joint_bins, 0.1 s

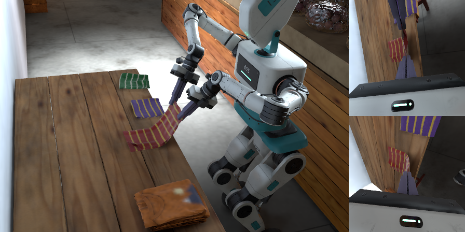R joints 124 38 -115 125 -101 50 -2, 472 -53 936, 49 33 -81, -86 0 -52, 2. L joints 109 44 -99 125 -104 63 -7, 471 67 935, 48 -32 -81, -86 0 -51, 3. Torso joints 262. Base. Camera 998 1445 1864, -29 -80 -53, -95 31 6

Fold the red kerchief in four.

131 128 134 121 147 135 115 1 132 128 133 122 141 133 121 2 128 128 128 128
